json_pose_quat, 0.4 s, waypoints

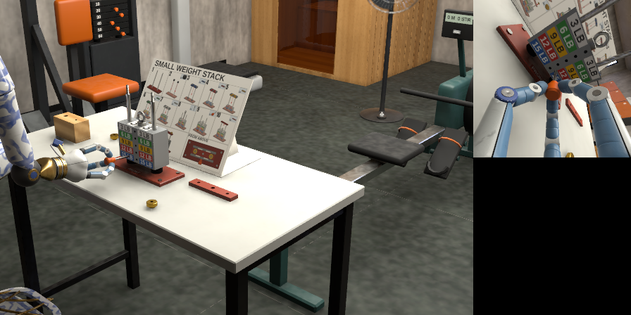R 301 -353 71, 98 -1 -19, 9 -86 50, 17, tips 0 -16 146, 16 9 146, -13 8 145. Base. Camera -672 -1737 773, 68 62 -39, 67 -74 0
{"arm": {"position": [0.301, -0.353, 0.071], "rotation": [0.168, 0.746, 0.200, 0.612], "gripper": 0.017, "thumb": [0.000, -0.016, 0.146], "index": [0.016, 0.009, 0.146], "middle": [-0.013, 0.008, 0.145]}, "base": [0.000, 0.000, 0.000]}

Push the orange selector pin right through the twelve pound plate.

{"arm": {"position": [0.307, -0.352, 0.070], "rotation": [0.166, 0.741, 0.198, 0.620], "gripper": 0.002, "thumb": [0.001, -0.003, 0.140], "index": [-0.001, -0.003, 0.136], "middle": [0.000, 0.001, 0.138]}}
